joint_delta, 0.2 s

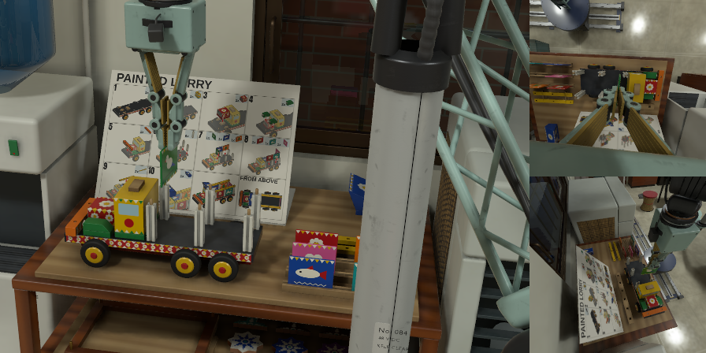R joints -43 37 81 0 62 49, 658 585 265, -1 -2 -100, 9 100 -2, 3. Torso joints 153. Camera -606 243 756, 91 12 -40, 15 -99 4

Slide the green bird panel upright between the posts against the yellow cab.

R497517481505488456497
